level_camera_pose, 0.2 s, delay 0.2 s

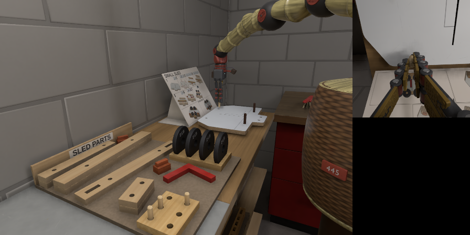R 250 303 1333, 0 100 0, -48 0 -88, 9. Base. Camera 390, -1 29 96, 100 3 0
R562576583500600500452500412009 B500500500

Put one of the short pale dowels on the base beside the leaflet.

R562578583500600500452500412000
